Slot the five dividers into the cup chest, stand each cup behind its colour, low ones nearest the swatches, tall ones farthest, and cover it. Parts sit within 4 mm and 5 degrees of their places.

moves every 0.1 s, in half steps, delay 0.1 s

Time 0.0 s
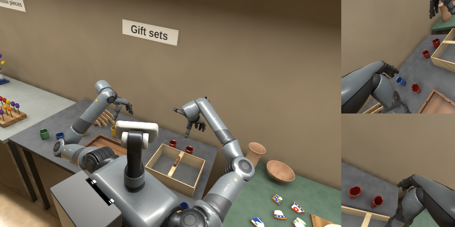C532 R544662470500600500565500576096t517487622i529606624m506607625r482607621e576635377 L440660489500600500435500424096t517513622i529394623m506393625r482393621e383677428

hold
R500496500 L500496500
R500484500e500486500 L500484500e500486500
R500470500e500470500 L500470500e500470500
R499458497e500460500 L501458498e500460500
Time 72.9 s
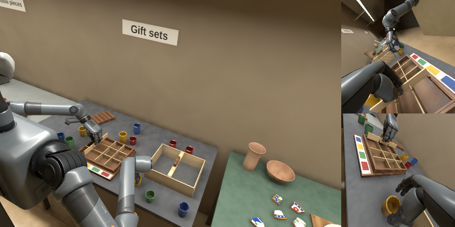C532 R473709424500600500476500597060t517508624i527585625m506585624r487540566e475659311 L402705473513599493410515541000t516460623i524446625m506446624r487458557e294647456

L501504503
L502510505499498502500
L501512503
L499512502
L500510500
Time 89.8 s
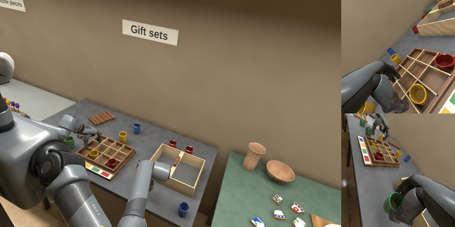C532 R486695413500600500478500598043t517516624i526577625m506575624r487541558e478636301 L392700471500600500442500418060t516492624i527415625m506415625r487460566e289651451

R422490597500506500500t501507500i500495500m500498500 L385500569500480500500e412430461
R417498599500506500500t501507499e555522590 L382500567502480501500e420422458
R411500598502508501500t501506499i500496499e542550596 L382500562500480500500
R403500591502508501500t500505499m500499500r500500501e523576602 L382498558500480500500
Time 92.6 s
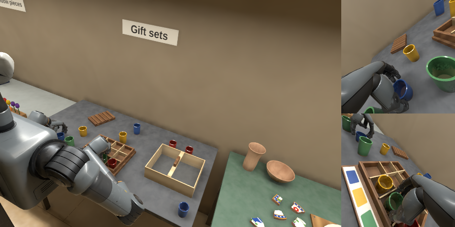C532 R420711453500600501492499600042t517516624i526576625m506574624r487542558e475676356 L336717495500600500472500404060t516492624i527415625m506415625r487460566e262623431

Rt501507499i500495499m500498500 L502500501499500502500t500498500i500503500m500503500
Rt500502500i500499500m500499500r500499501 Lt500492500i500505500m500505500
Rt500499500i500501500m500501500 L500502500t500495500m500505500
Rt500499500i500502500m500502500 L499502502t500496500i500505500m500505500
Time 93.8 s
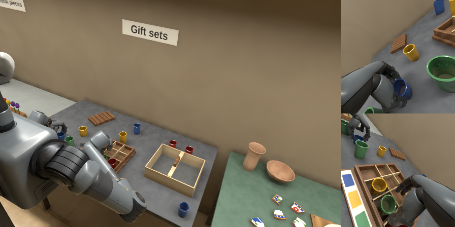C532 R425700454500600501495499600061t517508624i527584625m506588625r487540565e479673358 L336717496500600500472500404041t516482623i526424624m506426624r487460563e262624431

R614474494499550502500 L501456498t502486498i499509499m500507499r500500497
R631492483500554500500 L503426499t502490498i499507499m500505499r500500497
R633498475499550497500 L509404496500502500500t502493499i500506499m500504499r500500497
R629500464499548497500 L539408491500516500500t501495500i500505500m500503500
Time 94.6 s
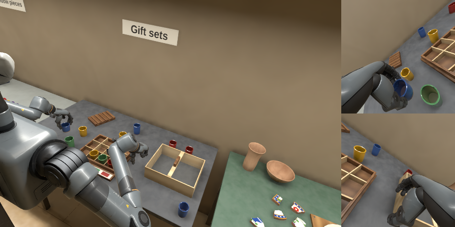C532 R478696440499600501561500579060t517508624i527584625m506585624r487540566e483664332 L357693490500600500446500416043t517484624i526424625m506426625r487458559e265614435

R611500425498554499500e486484441 L622500439500554500500t500497500m500501500r500500503
R606500418498554499500 L616500425500550500500i500502500m500501500r500500503
R601500410498552499500 L605504415500546500500m500499500
R593502404498552499500 L579520417500540500500t500497500r500501502
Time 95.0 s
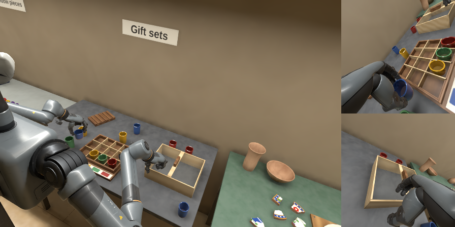C532 R501695422499600501587501549060t517508624i527584625m506585624r487540566e478662319 L382693474500600501418500442044t517485624i526424625m506425625r487459562e273631445

R588502401499550497500 L553536428498532499500t500498500
R585500402499548497500e470494457 L528540456498518499500m500501500r500501502
R584500404498550499500e475496466 L509538482t500497500r500500501
R582502407498552499500e480504483 L502522496t501496499
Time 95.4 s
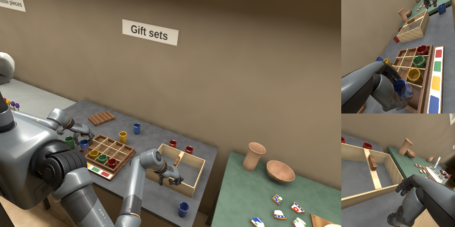C532 R520695401499600501599500515060t517508624i527584625m506585624r487540566e471661310 L389700463500600500410500456044t516485624i526424625m506425625r487460564e278641447

R581508414498552499500e486508493 L500508500t501495499i500503499m500502499r500500499
R567524431498538499500e488506496 L499500502t501496499
R549542449498522499500 Lt500495500r500500498
R526546471 Lt500492499i500505499m500503499r500499498
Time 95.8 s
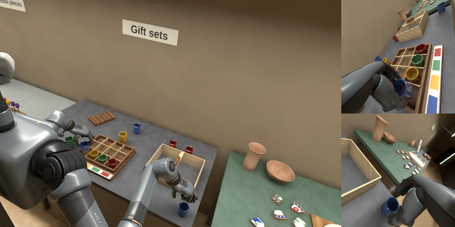C532 R534700386500600501599501487060t517508624i527584625m506585624r487540566e468662308 L389701464500600500411500455043t517484623i526424625m506426624r487460563e278641446

R509538491 Lt501488498i500506499m500504499r500500497
R500522500 Lr500500497
Lt501490499r500500497
Lt501491499
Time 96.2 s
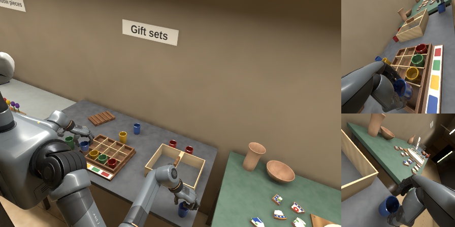C532 R535705385500600500599500486060t517508624i527584625m506585624r487540566e467663308 L389701464500600500411500455042t516483623i526424624m506426624r487459559e278641446

Lr500499498
R501502498 L500502500t501492500m500503500
R503512499 L498514499i500505500r500499499
R504524500498502499500 L499530497r500499499
R504528500 L499538497t501493499i500504500m500502500
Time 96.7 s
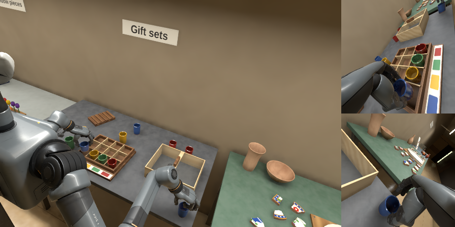C532 R536708385500600500599500485060t517508624i527585625m506585624r487540566e467664309 L389704463500600500411500455042t516484624i526424625m506426625r487458557e278643446

R502526501500500500500 L498542499t501495499r500500501
R499516502 L500532500t501496499i500503499m500501499r500501502
R498504499 L500520500t501497500m500501500r500501503
L501510498i500502500r500501504
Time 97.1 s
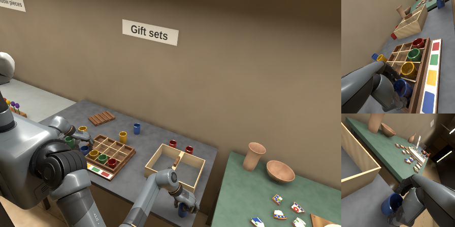C532 R536711385500600500599500485060t517508624i527584625m506585624r487540566e466665309 L389711463500600500411500455043t517484623i526424625m506426624r487458558e279647444

R500500500 Lt500494500i500504500m500502500
Lt500491499i500505500m500503499r500499500
Lt500492499m500502499r500499498
L499500502t501495499i500504499
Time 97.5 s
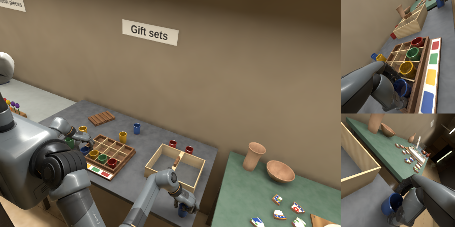C532 R536712385500600500599500485060t517508624i527584625m506585624r487540566e466665309 L389712463500600500411500455042t516484624i526424625m506426624r487458560e279647444

L498500504t501496500i500503500m500501500r500501500
L499502506t501497500r500501502
Lt501495500i500503500
Lt501495499
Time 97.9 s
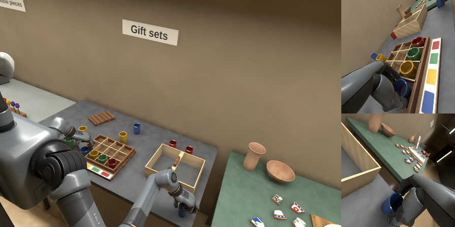C532 R536711385500600500599500485060t517508624i527584625m506585624r487540566e466665309 L389712464500600500411500455043t517485624i526425625m506427624r487459561e279647444

Lt501496499m500499500r500500501
Li500502499r500500502
hold
Rt500505500i500496500m500495500 Lt500498500i500501500
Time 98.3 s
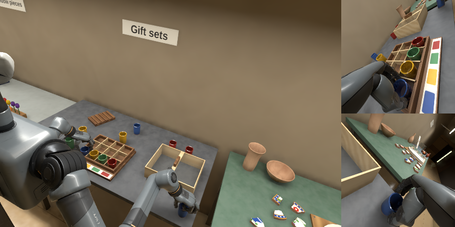C532 R536711385500600500599500485060t517508624i527584625m506585624r487540566e466665309 L389712464500600500411501455043t517485623i526424624m506427624r487459563e279647444

R500502500 Lt500499500i500500501m500500501r500500499
Rt500505500i500495500m500495500 Lt500501500i500499500m500499500
Rt500504500i500495500m500495500 Lt500502500i500499500m500498500
Rt500504500i500495500m500495500 Lt500502500i500498500m500497500
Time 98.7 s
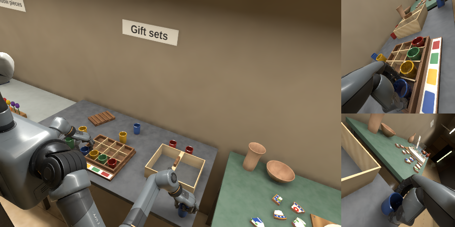C532 R536712385500600500599500485049t517513624i526579625m506579624r487540566e466665309 L389712464500600500411500455045t517487623i526424625m506427624r487459562e279647444

Rt500504500 Lt500503500i500497500m500496500
Ri500497500 L502494501t500507500i501491500m500487501r500500501
Rt501517497i499491498m500493498r500500498 L501478503t500504500m500485501r500501503
Rt502529493i499485497m500487496r500500497 L495462513500498500500m500487501r500501504
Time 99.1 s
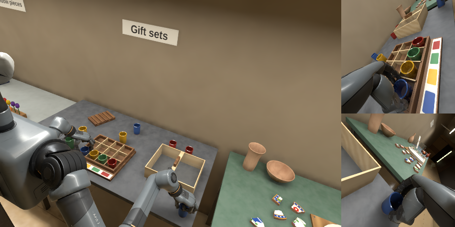C532 R536712385500600500599500485041t516517623i526576625m506574624r487540565e466665309 L389709465500600500411500455061t517492623i527415625m506414624r487460564e278646445

Rt502526494i499486497m500489497 L484448535500494500500m500498500
R500490500t502521496i499487498m500490498r500500497 L472450562500486500500i500500499m500502500e484444510
R500472500t502515498i499490499m500493499r500500497e509490496 L459468587500476500500i500501500m500503500
R500444500t502511498i499492499m500495499e513484496 L452484606500472500500m500502500
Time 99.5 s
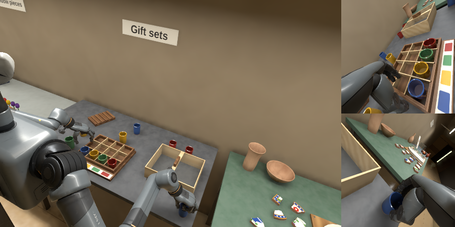C532 R536708385500600500599500485041t516517623i526576625m506574624r487540561e467664309 L382701480500600500417500444061t517492623i527415625m506414624r487460566e275636446

R500416500t502505500i500495500m500498500r500500497e517482498 L449490611500472500500
R490400511499496502500t501504500m500499500e521482504 L449490611500472500500
R473398531499490502500i500496500r500501498e528484512 L451490607500472500500
R453420555500480500500t501504499r500501500e530488520 L454496600503474499500r500500501
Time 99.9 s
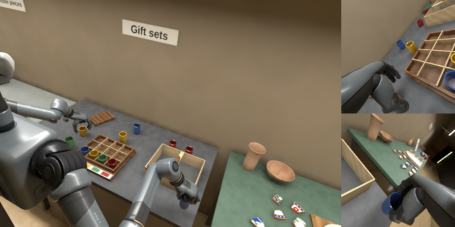C532 R532687389500600500600500490043t517516624i526576625m506574625r487541559e471661309 L371699504500600500431500428061t517492623i527415625m506415624r487460566e275631447

R433460580500468500500i500497499m500500499r500501502e528494524 L460510585503478499500
R421490596500460500500t500503500e529496531 L472520562500484500500
R418500601500460500500m500501500r500500503e531498541 L486528531
R415502602500460500500t500506500i500496500m500499501e533500549 L494526511
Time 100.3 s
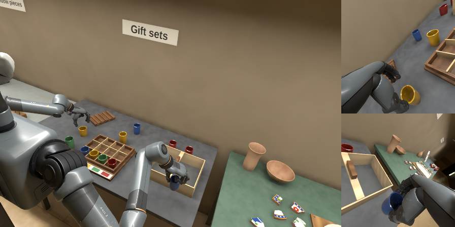C532 R517684407501600499599499515044t517515624i526576625m506574624r487541561e478659316 L367703514500600499438500422061t517492623i527415625m506415624r487460567e277633448

R410502600501460503500t501510499i500495500m500497500r500499500e534502556 L499514502
R404502597501460503500t501510499i500494499m500496499r500500497e530506563
R399502594502460501500t501507499i500495499m500497499e527508570
R394502591502462501500t501505499m500498499e521512576
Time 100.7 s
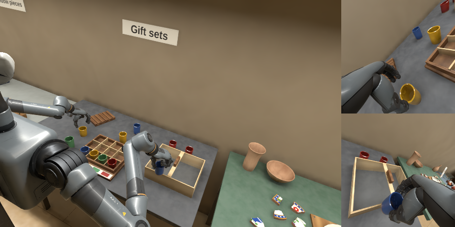C532 R494685431501600499589500546042t517516624i526576625m506574624r487541559e485660330 L366705515500600500438500422061t517492623i527415625m506415624r487460567e277634448

R392502586502462501500t501504500i500496500m500499500e514516582
R388502581501462503500t500504500i500497500m500500501r500500501e507518582
R384502575501460503500r500500502
R381502569501456503500t500503500r500500503
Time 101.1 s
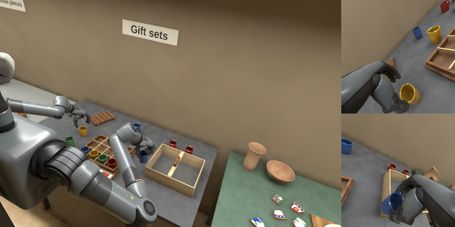C532 R473685446501600499574500567043t517516624i526576625m506574625r487541560e487664348 L366705515500600500438500422061t517492623i527415625m506415624r487460567e277634448

R377502562502456501500m500500499
R376502557504458502500i500498499r500500502
R377502551503460504500t501502499r500499502e479512575
R378502547501460503500
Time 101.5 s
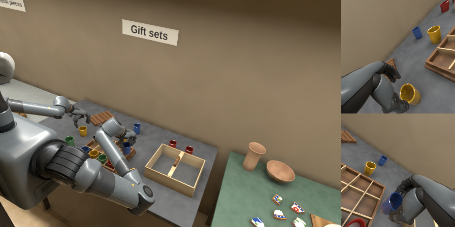C532 R447686458501600500550500587044t517515624i526576625m506575624r487541563e483667365 L366705515500600500438500422061t517492623i527415625m506415624r487460567e277634448

R379502550501460503500t501505500i500496500m500498500
R380502553502460501500t501510499i500495499m500497499r500501499
R381502555502460501500t501514498i499492499m500495499r500500497
R382502558501458503500r500500497e457492582
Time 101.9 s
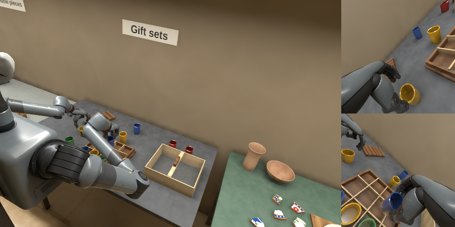C532 R418687471501600500518500598041t517517623i526576625m506574624r487541562e475668383 L366705515500600500438500422061t517492623i527415625m506415624r487460567e277634448

R385504557499456502500t500510499i500494500r500500497e458486577
R399512551502462501500t500507499m500497499r500500497e458488564
R420528542502474501500t500505500i500495500m500498500r500501498
R445540528501486503500t500504500i500496499m500499500
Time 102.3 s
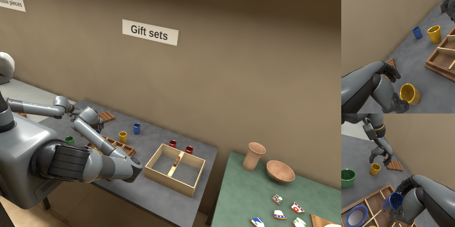C532 R398691481501600499494501600042t517516624i526576625m506574624r487541559e466666397 L366705515500600500438500422061t517492623i527415625m506415624r487460567e277635448

R473542513501494503500t501503500r500501501
R494532503i500497500r500500502
R502516501t501503500i500498500m500500499r500500503
Rr500499503
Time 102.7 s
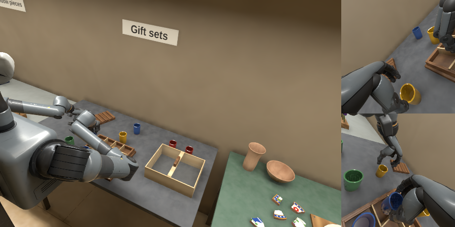C532 R396696482500600500493500600043t517515624i526576625m506574624r487541561e463668397 L367705515500600500438500422061t517492623i527415625m506415624r487460567e277634448

Rm500501500r500499503
Rm500500501
R501506498t500505499i500496499m500499500 L500504496
R501522498m500498500r500500499 L503512490
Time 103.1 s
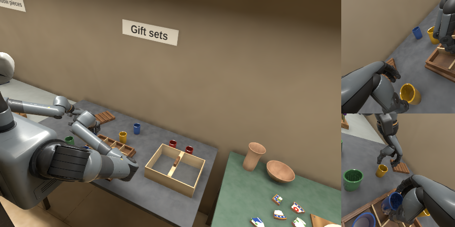C532 R396698482500600500493500600043t517516624i526576625m506574624r487540563e463668397 L366706514500600500438500422061t517492623i527415625m506415624r487460567e277635448

R501536498 L503522490
R501544498t500506500 L501530494
R500542500t500508499i500495499m500498499r500501498 L501530498
R500532500r500501497 L500526500
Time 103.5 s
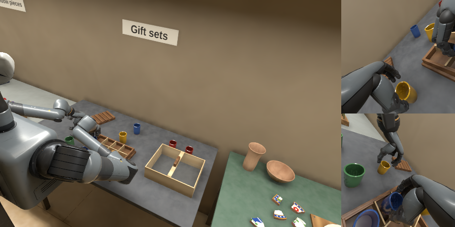C532 R397706482500600500493500600042t516516624i526576625m506574624r487541562e463670394 L367711513500600500438500422061t517492623i527415625m506415624r487460567e278638448

R498516499t501507500i500496500 L500520500
R500506500t501506500
Rt501507499i500495500m500498500
Rt501506499m500499500
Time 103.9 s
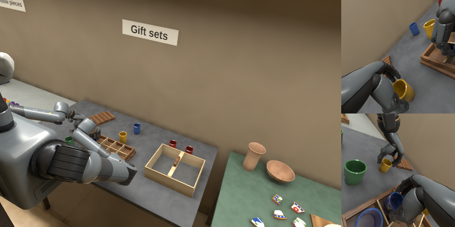C532 R396708482500600500493500600042t517516623i526576625m506574624r487541559e462671394 L367713513500600500438500422061t517492623i527415625m506415624r487460567e278640448

Rt501505499i500496499
Rt500503500i500498500 Lt500494500i500504500m500505500
R501502498t500501500i500500501m500500499 L500502500i499509500
Rt500499500i500501500m500501500 Li500504500m500505500
Rt500499500i500501500m500502500 Lt500496500i500505500m500505500
Rt500498500i500502499m500503500 Lt500496500m500505500
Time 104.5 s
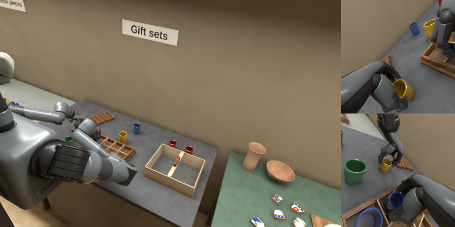C532 R396708482500600500493500600044t516515623i526577625m506575624r487541559e462671394 L367714513500600500438500422050t517487623i526421625m506420624r487460567e278640448

Rt500497500i500503500m500503500 Lt500496500
R500490500t500493500i501508500m500508501r500499502 Lt500496500i500503500
R502472501m500508501r500499505 Lt501485498i499509498m500506498r500500497
R512456511t500497500r500499505 Lt502475495i499514497m500511497
